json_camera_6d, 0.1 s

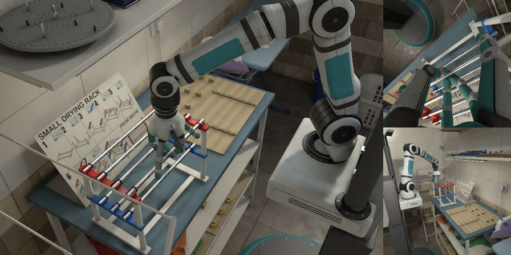R -66 71 1095, 1 75 67, -83 -36 42, 7, tips 0 -12 146, 89 -29 145, 7 10 146, -6 9 146, -100 -32 140. Base. Camera 1921, 0 -75 -67
{"arm": {"position": [-0.066, 0.071, 1.095], "rotation": [-0.552, 0.559, -0.619, -0.834, -0.364, 0.415], "gripper": 0.007, "thumb": [0.000, -0.012, 0.146], "index": [0.089, -0.029, 0.145], "middle": [0.007, 0.010, 0.146], "ring": [-0.006, 0.009, 0.146], "little": [-0.100, -0.032, 0.140]}, "base": [0.000, 0.000, 0.000]}

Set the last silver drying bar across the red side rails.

{"arm": {"position": [-0.067, 0.076, 1.100], "rotation": [-0.552, 0.559, -0.619, -0.834, -0.364, 0.415], "gripper": 0.000, "thumb": [0.001, 0.006, 0.134], "index": [0.089, -0.029, 0.145], "middle": [0.002, 0.000, 0.139], "ring": [0.004, -0.008, 0.133], "little": [-0.100, -0.032, 0.140]}, "base": [0.000, 0.000, -0.001]}
